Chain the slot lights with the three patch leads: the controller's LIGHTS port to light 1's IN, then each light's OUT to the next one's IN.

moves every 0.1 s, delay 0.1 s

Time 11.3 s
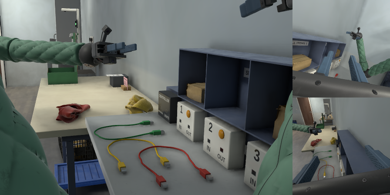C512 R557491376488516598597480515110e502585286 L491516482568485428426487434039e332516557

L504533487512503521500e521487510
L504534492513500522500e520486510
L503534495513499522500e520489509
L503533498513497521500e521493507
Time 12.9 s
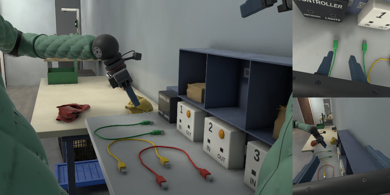C512 R557491376488516598597480515110e502585286 L496564498546589506522495402039e364516563

hold
hold
hold
L505510501500500500497
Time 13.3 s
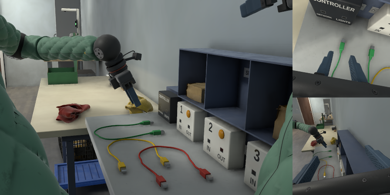C512 R557491376488516598597480515110e502585286 L495565501543589514531500405039e367518563

L511521502500500500496
L515528503
L515528503
L511522501
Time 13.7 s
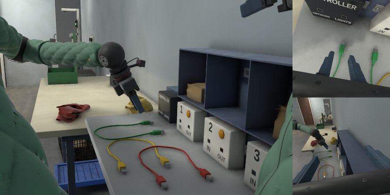C512 R557491376488516598597480515110e502585286 L499572502543589514531500405035e369522562

L506515500e509507498
L503510500
L502509501
hold
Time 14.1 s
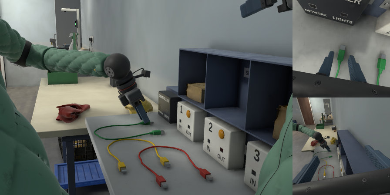C512 R557491376488516598597480515110e502585286 L503580503543589514531500405035e372525561

L499501500
hold
L499499499500500500466
hold
